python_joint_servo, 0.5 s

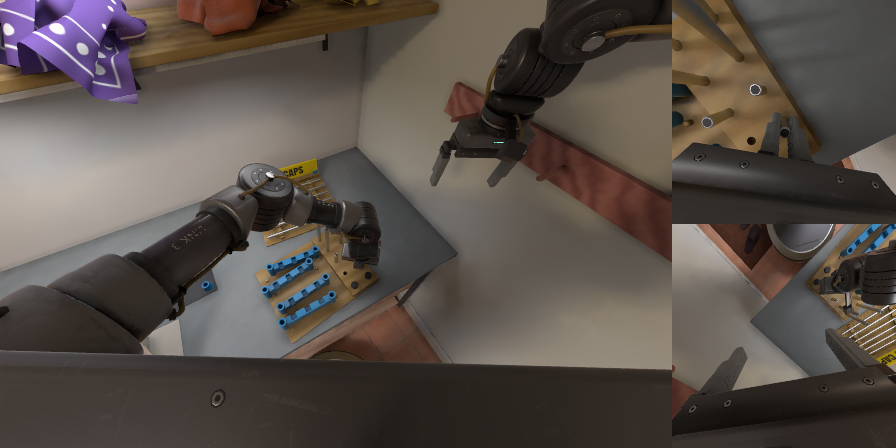R joints 130 34 -119 115 -71 26 167, 495 -255 440, 0 0 -100, 0 100 0, 110. L joints 72 -13 -118 72 -58 -25 -14, 493 -69 58, 26 -4 -97, -17 -99 0, 11. Torso joints 890. Base. Head 1 54. Camera 144 2 776, 57 1 -82, 2 -100 0
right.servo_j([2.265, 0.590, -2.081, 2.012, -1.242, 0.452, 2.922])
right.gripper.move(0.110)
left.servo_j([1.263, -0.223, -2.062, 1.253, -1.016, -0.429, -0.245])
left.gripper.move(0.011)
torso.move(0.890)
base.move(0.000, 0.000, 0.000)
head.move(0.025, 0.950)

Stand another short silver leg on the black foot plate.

right.servo_j([2.264, 0.587, -2.080, 2.010, -1.242, 0.453, 2.923])
left.servo_j([1.380, -0.118, -1.958, 1.497, -1.180, -0.442, -0.038])
left.gripper.move(0.000)
